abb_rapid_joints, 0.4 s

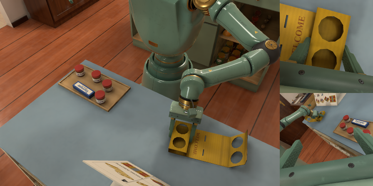R joints 10 65 41 142 -80 75 -14, 372 -224 1093, 41 85 -34, 78 -52 -36, 110. L joints 58 73 -55 111 73 -82 -93, 547 425 800, 46 16 -87, 38 -92 3, 63. Torso joints 209. Base. Camera 993 640 1568, -50 -45 -74, -64 77 -4
T_ROB_R: MoveAbsJ [10.2,64.5,40.8,141.9,-79.9,75.4,-13.6], vmax, fine, tool0;
T_ROB_R: g_MoveTo 110.0;
T_ROB_L: MoveAbsJ [57.8,72.5,-54.9,110.6,73.2,-81.7,-93.2], vmax, fine, tool0;
T_ROB_L: g_MoveTo 63.2;
Set_torso [208.8];
Set_base [0.0,0.0,0.0];

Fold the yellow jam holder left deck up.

T_ROB_R: MoveAbsJ [10.3,64.6,41.0,142.0,-79.8,75.5,-13.5], vmax, fine, tool0;
T_ROB_L: MoveAbsJ [58.9,71.3,-55.1,110.8,74.4,-85.0,-92.2], vmax, fine, tool0;
T_ROB_L: g_MoveTo 78.1;
Set_base [0.0,0.3,0.1];
